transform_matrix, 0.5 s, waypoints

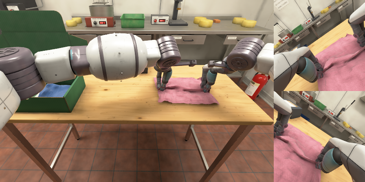R 805 -342 21, 0 0 -100, 100 -3 0, 0, tips 21 47 154, 29 64 155, 5 59 154. L 819 -130 21, 0 0 -100, -100 6 0, 0, tips 21 -46 154, 31 -62 155, 6 -59 153. Base. Head 0 37. Camera 260 0 413, 80 0 -60, 0 -100 0
right matrix: 0.033 0.999 0.002 0.805 0.999 -0.033 0.000 -0.342 0.000 0.002 -1.000 0.021; gripper: 0.000; thumb: 0.021 0.047 0.154; index: 0.029 0.064 0.155; middle: 0.005 0.059 0.154
left matrix: -0.056 -0.998 0.004 0.819 -0.998 0.056 -0.003 -0.130 0.003 -0.004 -1.000 0.021; gripper: 0.000; thumb: 0.021 -0.046 0.154; index: 0.031 -0.062 0.155; middle: 0.006 -0.059 0.153
base: 0.000 0.000 0.000
head: -0.001 0.650

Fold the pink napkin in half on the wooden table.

right matrix: 0.033 0.999 0.003 0.806 0.999 -0.033 -0.002 -0.343 -0.002 0.003 -1.000 0.025; thumb: 0.025 0.081 0.139; index: 0.028 0.039 0.144; middle: 0.007 0.050 0.149
left matrix: -0.055 -0.998 0.006 0.821 -0.998 0.055 -0.001 -0.130 0.000 -0.006 -1.000 0.026; thumb: 0.025 -0.081 0.138; index: 0.028 -0.039 0.144; middle: 0.007 -0.049 0.148
